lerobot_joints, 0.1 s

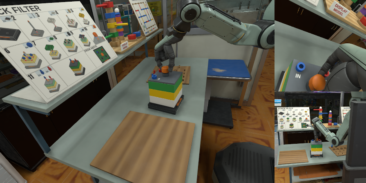R joints -37 21 98 -27 -100 49, 579 284 216, -8 3 -100, 93 -36 -9, 22, tips 20 28 149, 21 84 150, 8 54 75, -14 52 68. Torso joints 834. Base. Camera 316 914 494, 50 -70 -50, -85 -52 -12
{"j1.pos": -37.5, "j2.pos": 21.2, "j3.pos": 97.6, "j4.pos": -27.4, "j5.pos": -99.8, "j6.pos": 48.9, "grip.pos": 19, "thumb_x.pos": 20.4, "thumb_y.pos": 28.4, "thumb_z.pos": 148.9, "index_x.pos": 20.6, "index_y.pos": 84.1, "index_z.pos": 150.0, "middle_x.pos": 8.3, "middle_y.pos": 54.4, "middle_z.pos": 75.4, "ring_x.pos": -13.5, "ring_y.pos": 52.0, "ring_z.pos": 67.8, "t1.pos": 834.4, "forward.pos": 0.0, "left.pos": 0.0, "turn_left.pos": 0.0}

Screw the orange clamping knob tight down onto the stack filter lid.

{"j1.pos": -33.8, "j2.pos": 18.2, "j3.pos": 102.3, "j4.pos": -17.2, "j5.pos": -92.7, "j6.pos": 29.2, "grip.pos": 24, "thumb_x.pos": 20.4, "thumb_y.pos": 24.5, "thumb_z.pos": 148.9, "index_x.pos": 20.5, "index_y.pos": 87.8, "index_z.pos": 150.0, "middle_x.pos": 8.3, "middle_y.pos": 54.5, "middle_z.pos": 75.3, "ring_x.pos": -13.5, "ring_y.pos": 52.0, "ring_z.pos": 67.8, "t1.pos": 834.4, "forward.pos": 0.0, "left.pos": 0.0, "turn_left.pos": 0.0}
